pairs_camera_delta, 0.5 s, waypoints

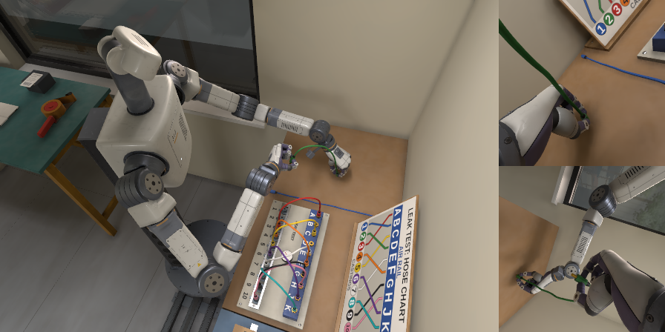R 164 -29 1166, 88 -5 47, -35 -74 57, 2, tips 18 34 106, 19 57 107, 7 46 62, -10 43 56, -22 42 50. L 375 32 1398, 13 58 81, -78 -44 44, 2, tips 15 -34 124, 17 -57 125, 7 -44 66, -10 -41 59, -21 -40 53. Base. Camera 1203, -8 -58 -81

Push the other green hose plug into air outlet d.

R: position x=-27 y=-38 z=+67 rotation rx=+1.0 ry=-2.0 rz=-7.1 grip=-2 thumb thumb_x=+2 thumb_y=+11 thumb_z=-5 index index_x=+3 index_y=-12 index_z=-7 middle middle_x=+0 middle_y=+0 middle_z=+0 ring ring_x=+0 ring_y=+1 ring_z=-1 little little_x=+1 little_y=-1 little_z=+1 | L: position x=-17 y=-60 z=-66 grip=-1 thumb thumb_x=+2 thumb_y=-15 thumb_z=-5 index index_x=+2 index_y=+15 index_z=-6 middle middle_x=+0 middle_y=-1 middle_z=-3 ring ring_x=+0 ring_y=+0 ring_z=-1 little little_x=+0 little_y=+0 little_z=-1 | base forward=+0 left=+0 turn_left=+0.0
